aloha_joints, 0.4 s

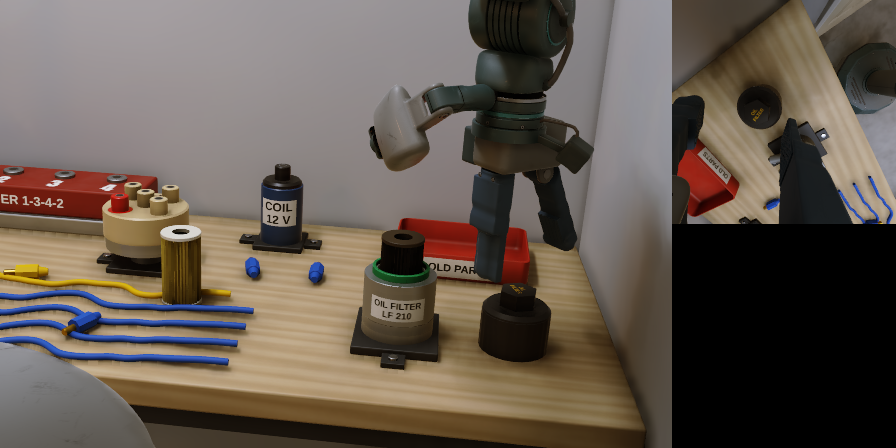R joints 32 52 82 0 47 -73, 576 -341 100, 0 1 -100, -65 76 1, 86. Torso joints 254. Camera -271 -270 429, 94 10 -33, 12 -99 4
[0.559, 0.903, 1.430, 0.005, 0.813, -1.273, 0.95, 0.254]

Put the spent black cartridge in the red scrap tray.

[0.491, 0.731, 1.608, 0.031, 0.680, -0.742, 0.85, 0.254]
